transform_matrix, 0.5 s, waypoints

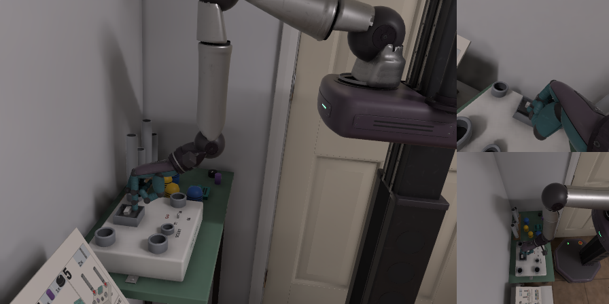R 565 96 100, 26 27 -93, 96 1 27, 0, tips 21 44 80, 18 48 125, 6 44 74, -10 41 66, -22 39 60. Base. Camera 295 868 584, 7 -92 -38, -99 -10 8
matrix: -0.082 0.962 0.262 0.565 0.964 0.010 0.267 0.096 0.255 0.274 -0.927 0.100; gripper: 0.000; thumb: 0.021 0.044 0.080; index: 0.018 0.048 0.125; middle: 0.006 0.044 0.074; ring: -0.010 0.041 0.066; little: -0.022 0.039 0.060
base: 0.000 0.000 0.000

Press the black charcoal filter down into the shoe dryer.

matrix: -0.082 0.962 0.262 0.566 0.964 0.010 0.267 0.097 0.254 0.275 -0.927 0.086; index: 0.017 0.048 0.124; middle: 0.006 0.043 0.075
